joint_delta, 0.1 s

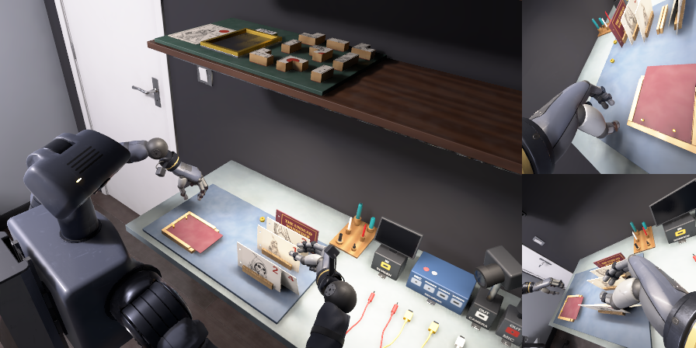R joints 13 56 -3 109 105 -54 42, 505 -225 201, -8 95 -31, 99 4 -14, 20, tips 15 29 125, 23 64 125, 6 64 125, -10 40 66, -22 39 59. L joints 58 67 -58 108 81 -58 -3, 525 273 102, 0 0 -100, -77 64 0, 32, tips 15 -23 125, 24 -70 125, 6 -70 125, -10 -40 67, -21 -39 59. Torso joints 658. Base. Camera -145 -678 1002, 60 56 -57, 69 -72 3

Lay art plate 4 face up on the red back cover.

R459451573440573465318499i500500500m500500500r500500500l501500499 L500500500500499500500501t500499500i500500500m500500500r500500500l499500500 B500500500
